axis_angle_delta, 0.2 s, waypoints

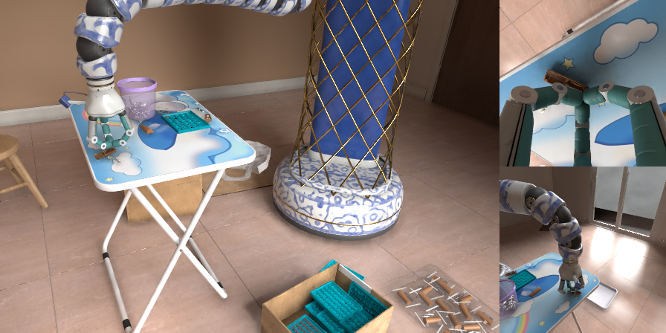R 866 -530 18, -5 1 -100, -97 23 5, 3, tips 0 -9 132, 9 5 133, -9 4 133. Camera 1616 40 445, -85 -24 -47, -29 96 4

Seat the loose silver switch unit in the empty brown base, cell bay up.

position: 0.0 0.0 -0.6; rotation: 0.57 -0.15 0.80 0.7; gripper: 0.0; thumb: 0.0 0.6 -0.4; index: -0.9 -0.4 -0.7; middle: 0.9 -0.5 -0.7
